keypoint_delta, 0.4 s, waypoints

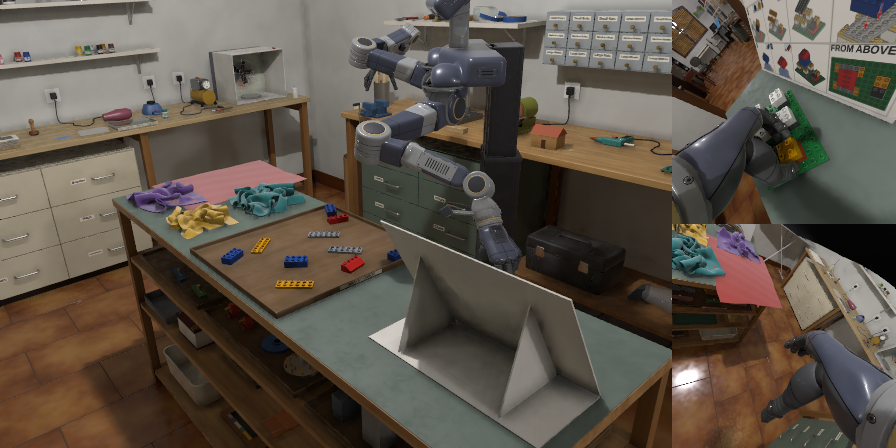R 170 395 2349, 0 100 0, -99 0 13, 96, tips 15 -12 123, 21 106 124, 4 106 125, -13 107 122, -28 104 102. L 339 664 1148, -1 100 -1, -29 0 96, 39, tips 15 -19 124, 24 -73 125, 6 -73 125, -10 -41 60, -22 -41 53. Base. Camera 707, -2 39 92, 100 5 0

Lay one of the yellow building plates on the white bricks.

R500500500501500501501500500t500500500 L500488500501500496499500504t500500500i500499500m501500500r500500503l500501505 B500500500
